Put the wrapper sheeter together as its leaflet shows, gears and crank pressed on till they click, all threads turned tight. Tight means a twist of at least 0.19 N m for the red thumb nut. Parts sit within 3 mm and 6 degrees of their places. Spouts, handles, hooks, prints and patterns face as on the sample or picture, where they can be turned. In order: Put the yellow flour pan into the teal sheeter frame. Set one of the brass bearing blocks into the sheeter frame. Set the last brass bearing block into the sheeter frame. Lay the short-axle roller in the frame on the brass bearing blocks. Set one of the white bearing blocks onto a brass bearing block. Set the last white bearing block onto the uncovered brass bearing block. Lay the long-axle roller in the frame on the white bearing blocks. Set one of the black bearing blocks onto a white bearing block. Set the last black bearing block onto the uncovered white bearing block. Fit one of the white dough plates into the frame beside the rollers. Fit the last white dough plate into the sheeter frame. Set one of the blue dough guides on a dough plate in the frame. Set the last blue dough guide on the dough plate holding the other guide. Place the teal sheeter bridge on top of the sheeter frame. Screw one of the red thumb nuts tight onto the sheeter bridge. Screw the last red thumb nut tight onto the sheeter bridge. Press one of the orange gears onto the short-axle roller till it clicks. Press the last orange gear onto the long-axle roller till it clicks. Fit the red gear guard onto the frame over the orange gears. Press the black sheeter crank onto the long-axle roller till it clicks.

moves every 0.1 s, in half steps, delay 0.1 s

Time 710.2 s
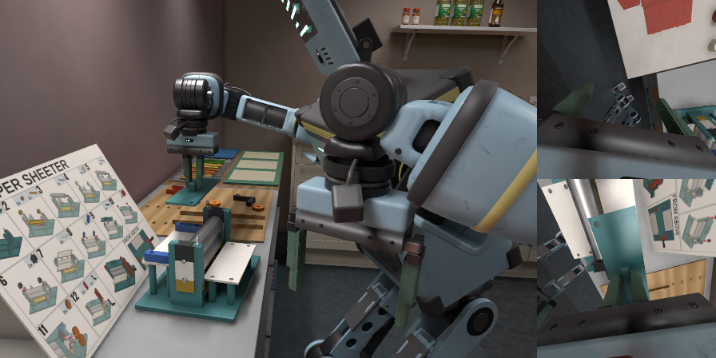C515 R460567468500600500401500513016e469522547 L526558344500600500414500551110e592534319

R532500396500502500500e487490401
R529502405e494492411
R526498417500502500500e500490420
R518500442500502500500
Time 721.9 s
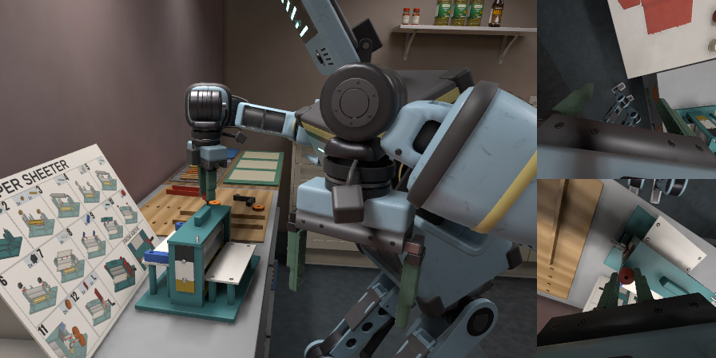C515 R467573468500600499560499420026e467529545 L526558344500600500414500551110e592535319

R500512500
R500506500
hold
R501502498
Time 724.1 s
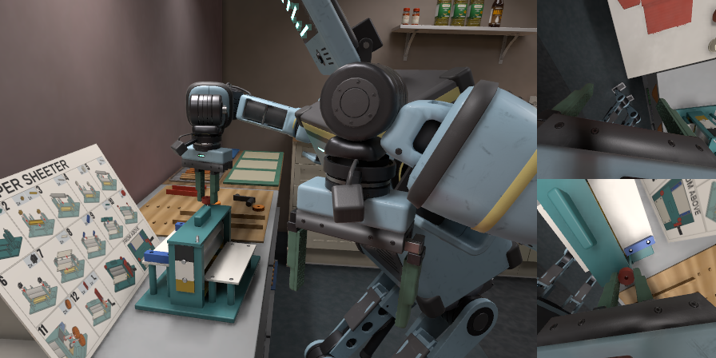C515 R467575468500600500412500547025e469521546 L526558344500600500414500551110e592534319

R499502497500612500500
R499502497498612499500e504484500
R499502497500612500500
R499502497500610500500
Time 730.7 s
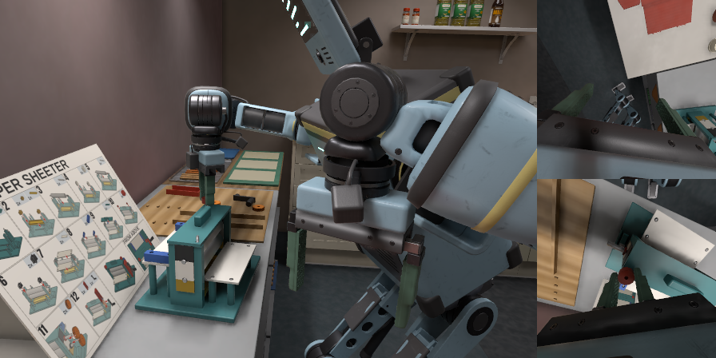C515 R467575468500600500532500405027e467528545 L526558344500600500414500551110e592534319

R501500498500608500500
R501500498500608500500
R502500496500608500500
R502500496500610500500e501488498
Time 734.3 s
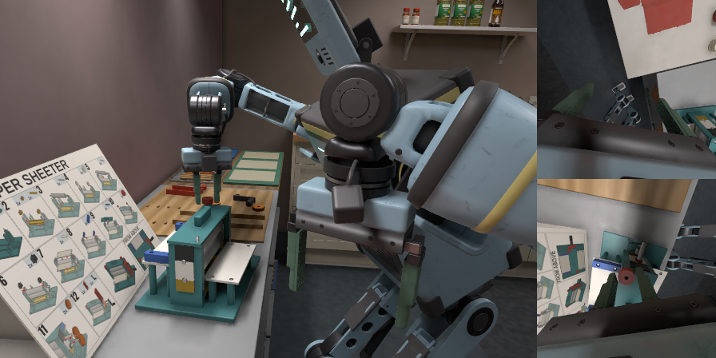C515 R467575468500600500594500534034e472511545 L526558344500600500414500551110e592534319

R498500499500436500500
R498500499500412500500
R500500500500398500500e496514500
R500500500498394499500
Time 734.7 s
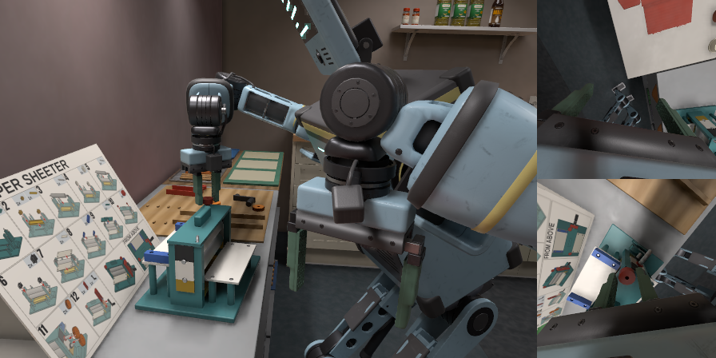C515 R467575468500600500571500570034e471514545 L526558344500600500414500551110e592534319

R500500500497392501500
R500500500499392502500e496514503
R500500500500392500500
R500500500500392500500
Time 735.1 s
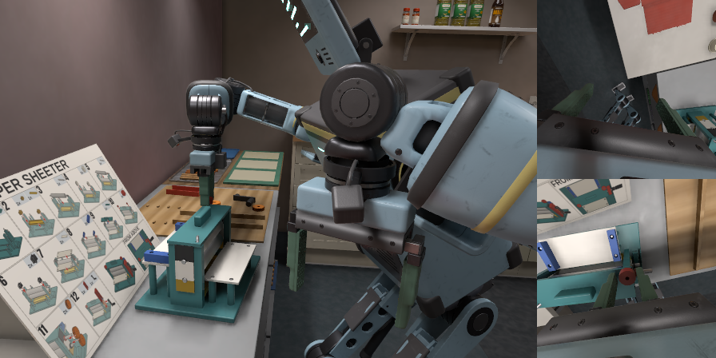C515 R467575468500600499499501600034e470517546 L526558344500600500414500551110e592534319

R500502500500392500500e497510501
R500500500500394500500
R500500500500394500500
R500500500499394502500
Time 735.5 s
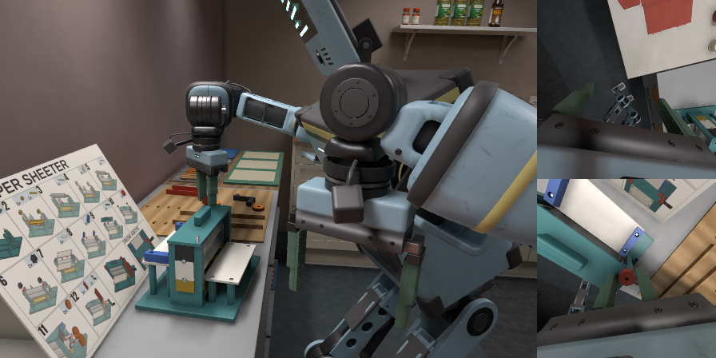C515 R467575468500600500427500568034e469520546 L526558344500600500414500551110e592534319

R500500500497392501500e498512504
R500500500500392500500
R500500500500392500500
R500502500500392500500
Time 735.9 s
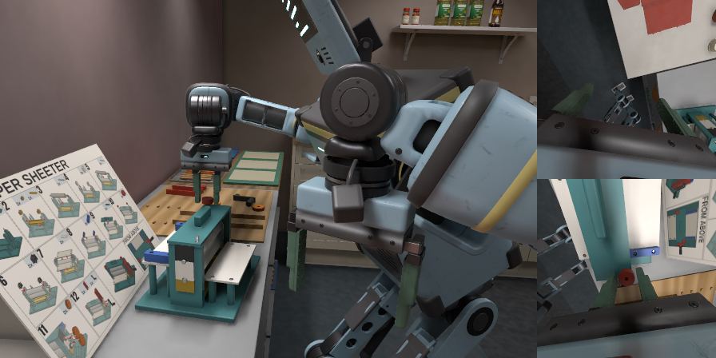C515 R467575468500600500401500485034e468524546 L526558344500600500414500551110e592534319

R500500500500394500500e499506497
R500500500500392500500
R500500500500392500500
R500500500500394500500
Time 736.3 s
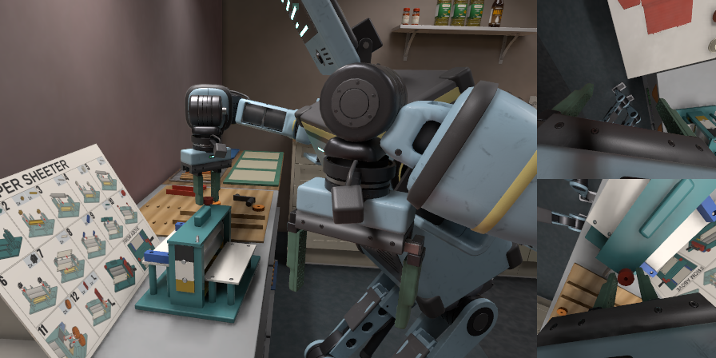C515 R467575468500600500443499418034e468526546 L526558344500600500414500551110e592534319

R500500500500394500500e498510499
R500500500500392500500
R500500500500392500500e499506502
R500500500500392500500
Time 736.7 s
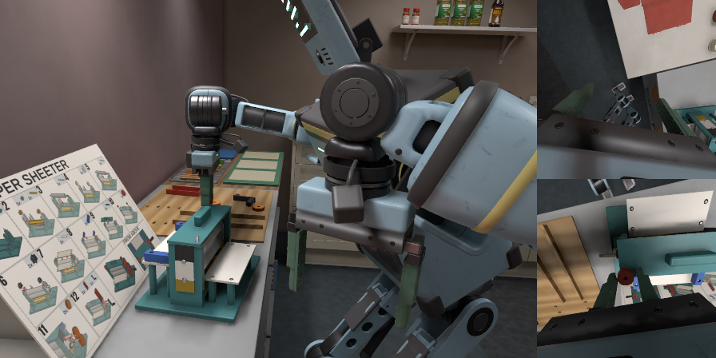C515 R467575468500600500519500402034e467528545 L526558344500600500414500551110e592534319

R500500500500406500500
R500500500500430500500
R500500500500456500500
R500500500500482500500
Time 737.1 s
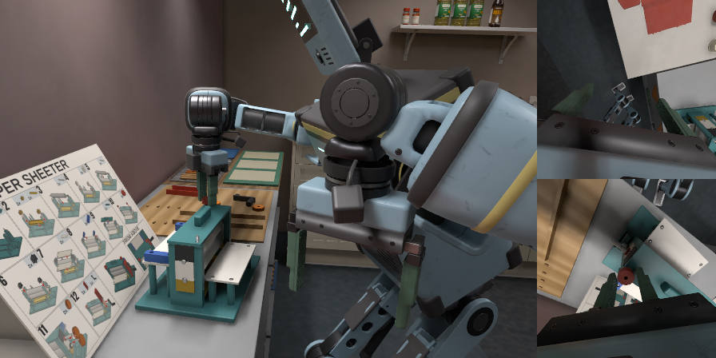C515 R467575468500600500570500428034e467530545 L526558344500600500414500551110e592534319

hold
R500500500500500500491
hold
hold
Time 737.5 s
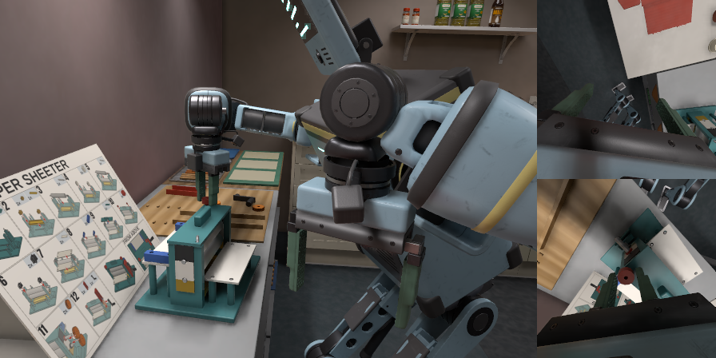C515 R467575468500600500576500434027e467530545 L526558344500600500414500551110e592534319

R500500500500514500497
R500500500500536500500e502488501
R500500500500564500500
R501500498500590500500
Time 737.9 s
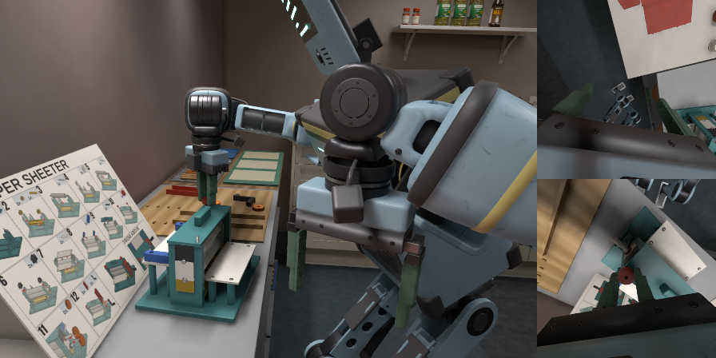C515 R467575468500600500567500426027e467529545 L526558344500600500414500551110e592534319

R501500498500604500500
R501500498500606500500
R501500498500606500500e502486501
R501500498500608500500
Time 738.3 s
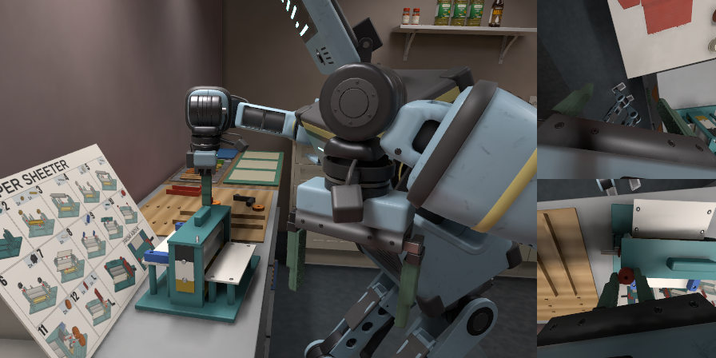C515 R467575468500600500500500400027e468528545 L526558344500600500414500551110e592534319

R502500496500608500500
R502500496500606500500e501490498
R502500496500606500500
R502500496500608500500e503486499
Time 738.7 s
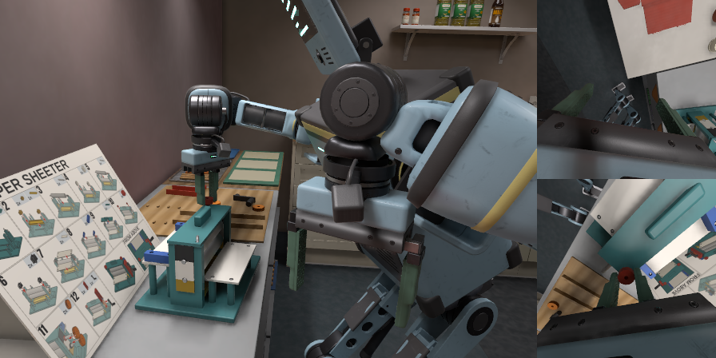C515 R467575468500600500428500430027e468526546 L526558344500600500414500551110e592534319

R500500496498608499500
R500500496498606499500e504484502
R500500496500606500500
R500500496500608500500
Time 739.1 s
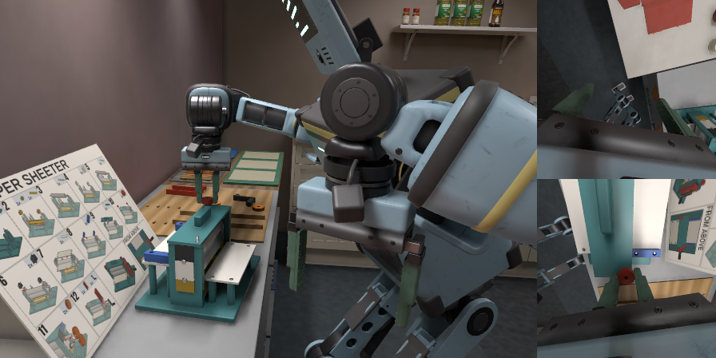C515 R467575469500600500400500503027e469523546 L526558344500600500414500551110e592534319

R500500496500608500500
R498500495500608500500e503486499
R498500495500608500500
R498500495500608500500e504480500
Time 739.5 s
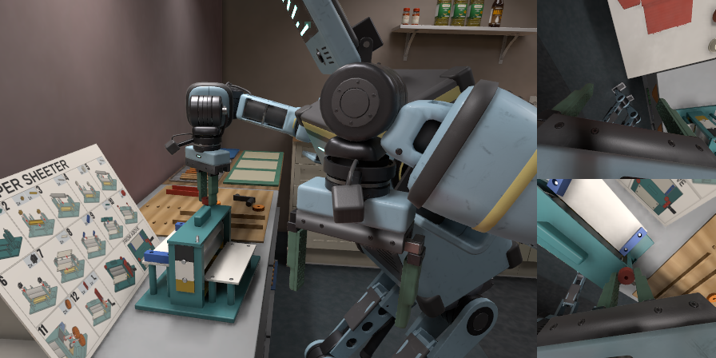C515 R467575468500600500433500575027e469520546 L526558344500600500414500551110e592534319

R497500496499606502500
R497500496499606502500
R497500496500608500500
R497500496500608500500e505480498
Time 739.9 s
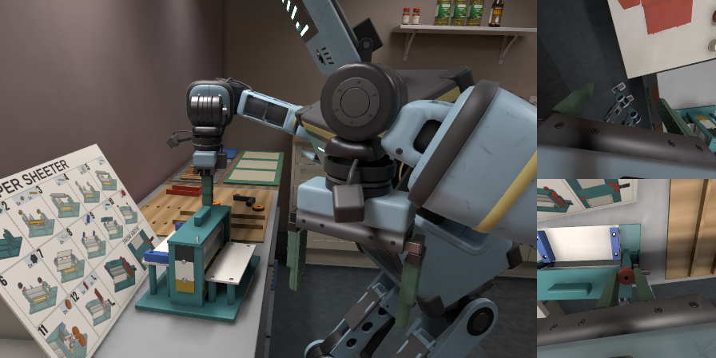C515 R467575468500600500507500600027e470517546 L526558344500600500414500551110e592534319

R497500496500608500500
R498500499500606500500
R498500499500594500500
R498500499502572501500
